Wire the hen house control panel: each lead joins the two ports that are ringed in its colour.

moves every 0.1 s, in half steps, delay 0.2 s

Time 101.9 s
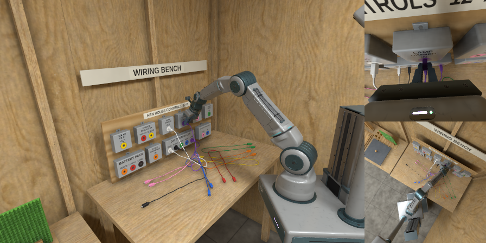C518 R499608577459582540570500572011e564530482

R500498500
R502498500
R501498498500500502500
hold
hold
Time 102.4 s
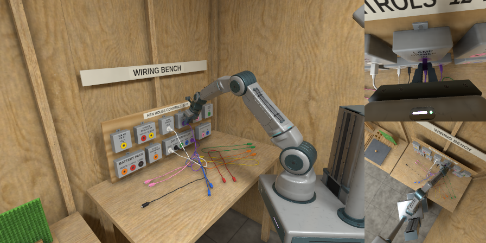C518 R499608577459582540570500571011e565530482

R501498498500500500519
hold
R502500500
hold
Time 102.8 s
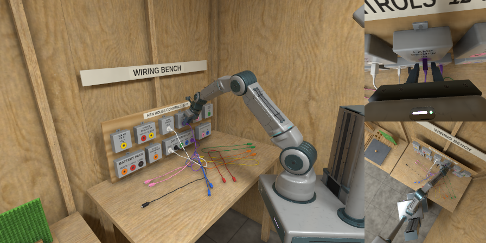C518 R499608577459582540570500571030e565529481

R502498500
R507482494
R515464486
R532450465500498500500
